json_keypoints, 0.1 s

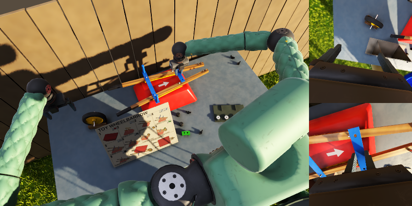R 782 -86 179, 0 0 -100, 1 -100 0, 25. L 629 602 402, 0 0 -100, 0 -100 0, 110. Base. Camera -5 283 1303, 49 -11 -87, -35 -93 -8
{"right": {"points": [781.8, -85.5, 298.8, 781.4, -63.5, 178.7, 782.0, -108.1, 178.8]}, "left": {"points": [629.3, 602.4, 522.2, 628.9, 537.3, 402.2, 628.9, 667.3, 402.1]}, "base": [0.0, 0.0, 0.000]}

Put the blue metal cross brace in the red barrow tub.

{"right": {"points": [780.8, -87.5, 291.6, 781.2, -77.5, 171.6, 781.4, -97.6, 171.6]}, "left": {"points": [628.2, 601.1, 523.3, 628.1, 536.2, 403.3, 628.1, 666.2, 403.4]}, "base": [0.1, 0.0, 0.000]}
